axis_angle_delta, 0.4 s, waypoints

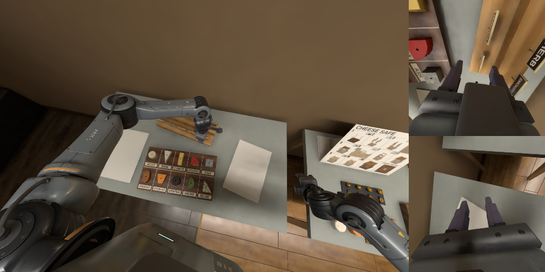R 409 -374 215, 49 -17 -86, -77 -54 -34, 36. L 482 134 99, 1 -1 -100, 100 2 1, 60. Base. Head 22 69. Camera 212 20 866, 34 13 -93, 37 -93 0

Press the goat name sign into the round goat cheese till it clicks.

right position: -0.1 0.1 0.0; rotation: 0.76 0.58 0.29 0.1
left position: 1.1 -0.1 -0.1; rotation: 0.15 0.30 -0.94 1.8
base: 0.0 0.0 0.0
